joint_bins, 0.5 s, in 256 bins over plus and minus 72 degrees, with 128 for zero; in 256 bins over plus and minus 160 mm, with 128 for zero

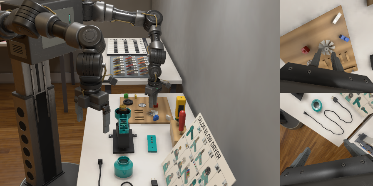R joints 110 20 -138 51 -69 39 -147, 670 -369 349, 0 0 -100, 100 -5 0, 110. L joints 82 40 -123 94 -53 -8 -37, 484 336 70, 0 0 -100, 0 -100 0, 33. Torso joints 852. Base. Camera 1304 -1054 900, -50 76 -43, 83 56 2

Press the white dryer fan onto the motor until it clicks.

128 128 128 128 128 128 128 255 121 125 128 120 133 127 124 75 128 128 128 128
